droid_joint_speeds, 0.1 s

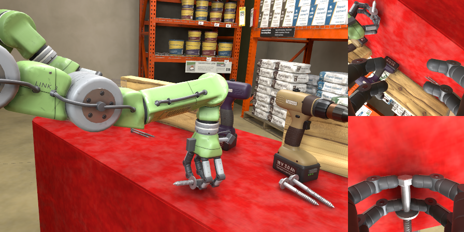R joints 8 30 29 36 140 119 -120, 628 -270 10, -2 1 -100, -31 -95 0, 13, tips 18 -15 129, 18 14 129, -18 11 129, -18 -10 129. L joints -35 -38 68 101 138 107 115, 459 -23 204, 63 -27 -72, -27 80 -54, 51, tips 18 34 132, 18 -33 132, -18 -33 132, -18 33 133. Torso joints 644. Camera 76 -680 382, 70 66 -26, 70 -72 5

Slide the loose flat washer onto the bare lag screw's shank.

[0.00, 0.06, -0.11, -0.04, 0.07, -0.13, 0.07, 1.00, 0.000, 0.000, 0.000, 0.000, 0.000, 0.000, 0.000, 0.000, 0.000, 0.000, 0.000, 0.000, 0.00, 0.00, 0.00, 0.00, 0.00, 0.00, 0.00, 0.59, 0.000, 0.000, 0.000, 0.000, 0.000, 0.000, 0.000, 0.000, 0.000, 0.000, 0.000, 0.000, 0.000]
